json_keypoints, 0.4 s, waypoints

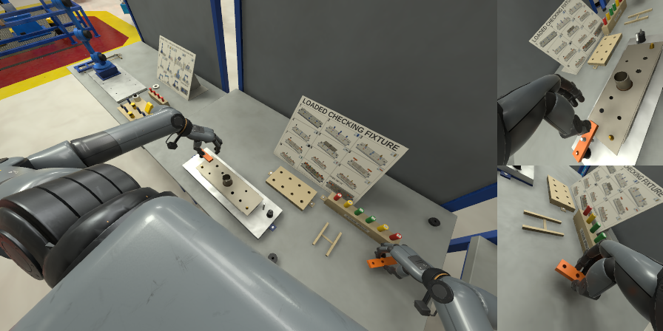R 413 -309 47, -1 0 -100, 74 67 -1, 18, tips 17 30 123, 25 65 124, 6 65 123, -13 41 58. L 398 427 145, 0 0 -100, -76 65 0, 40, tips 17 -19 123, 26 -75 124, 6 -75 124, -13 -40 67. Base. Camera 109 39 729, 46 31 -83, 56 -83 0
{"right": {"points": [413.7, -308.3, 167.4, 398.8, -321.4, 47.5, 427.0, -295.9, 47.2], "thumb": [17.0, 30.1, 122.5], "index": [25.1, 64.7, 123.8], "middle": [5.6, 64.6, 123.4], "ring": [-13.4, 41.4, 57.8]}, "left": {"points": [397.3, 426.5, 265.1, 374.9, 446.3, 145.1, 420.4, 407.8, 145.1], "thumb": [16.6, -18.8, 122.9], "index": [26.1, -74.9, 124.3], "middle": [5.6, -74.9, 124.4], "ring": [-13.1, -40.3, 66.7]}, "base": [0.0, 0.0, 0.000]}

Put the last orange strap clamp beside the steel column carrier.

{"right": {"points": [413.7, -308.4, 246.4, 404.2, -316.5, 126.5, 421.5, -300.8, 126.3], "thumb": [20.1, 56.3, 112.3], "index": [24.3, 49.8, 118.8], "middle": [5.6, 50.8, 117.6], "ring": [-13.2, 41.2, 57.9]}, "left": {"points": [396.9, 426.7, 265.2, 374.3, 446.7, 145.2, 420.2, 407.9, 145.2], "thumb": [16.7, -18.8, 122.9], "index": [26.3, -75.7, 124.3], "middle": [5.6, -75.4, 124.3], "ring": [-13.1, -40.3, 66.8]}}
